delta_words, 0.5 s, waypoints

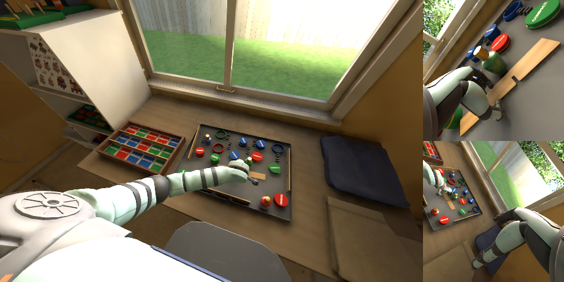R 431 223 60, 0 100 -1, -7 1 100, 81, tips 13 -10 103, 18 89 104, 3 90 105. L 120 662 340, 0 100 0, -25 0 -97, 16, tips 14 -19 91, 14 -58 92, 5 -37 53. Camera 664, -2 77 64, 100 2 0

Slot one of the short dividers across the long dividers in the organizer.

R right 0 L up 18 close 15t500496498i501505498m500500501
